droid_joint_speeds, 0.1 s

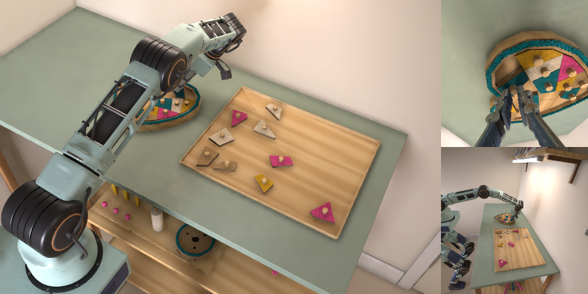R joints 2 67 5 47 28 75 69, 676 156 62, -11 53 -84, -98 -21 0, 12. Torso joints 323. Base. Camera -189 -450 974, 58 30 -75, 50 -87 4

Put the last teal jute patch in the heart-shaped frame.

[0.00, 0.02, 0.00, 0.01, 0.00, -0.03, -0.02, 1.00, 0.000, 0.000, 0.000, 0.00]
